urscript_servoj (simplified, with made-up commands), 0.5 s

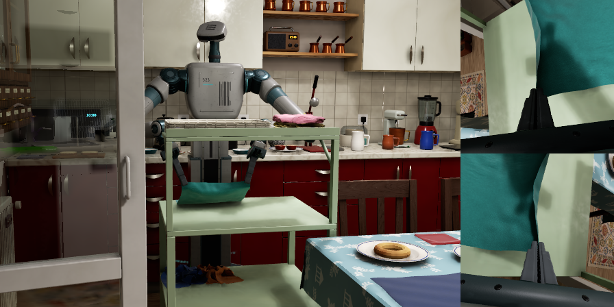R joints 38 43 -45 102 -123 69 -54, 660 -232 920, 37 34 -86, 92 0 39, 2. L joints 51 28 -66 101 46 -70 -30, 659 40 920, 37 -34 -86, -92 0 -39, 2. Torso joints 840. Base. Camera 2793 -467 1301, -97 20 -12, 20 98 1
right: servoj([0.6552, 0.7555, -0.7832, 1.7751, -2.1520, 1.2067, -0.9404])
right: rq_move(251)
left: servoj([0.8857, 0.4891, -1.1590, 1.7565, 0.7998, -1.2167, -0.5269])
left: rq_move(251)
set_torso([0.840])
set_base([0.000, 0.000, 0.0000])

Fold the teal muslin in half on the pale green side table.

right: servoj([0.6316, 0.7177, -0.7813, 1.6908, -2.2530, 1.0413, -1.0137])
right: rq_move(255)
left: servoj([0.8581, 0.4713, -1.1653, 1.6734, 0.6560, -1.0731, -0.5652])
left: rq_move(255)
set_base([0.000, 0.000, 0.0003])
